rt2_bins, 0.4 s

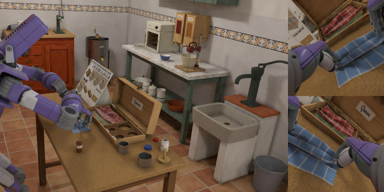R 474 -83 30, -14 0 -99, 99 8 -14, 0, tips 16 37 123, 20 50 125, 4 48 124, -13 52 122. L 454 93 31, -14 0 -99, -99 -7 14, 0, tips 15 -38 123, 20 -51 126, 5 -49 125, -13 -52 122. Base. Camera -63 -1680 877, 48 80 -35, 87 -49 8

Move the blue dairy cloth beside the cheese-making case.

0 128 128 128 128 128 128 168 127 116 129 128 140 128 128 140 128 129 138 127 128 128 128 128 128 128 166 127 140 130 128 117 128 128 118 129 128 120 127 128 128 128
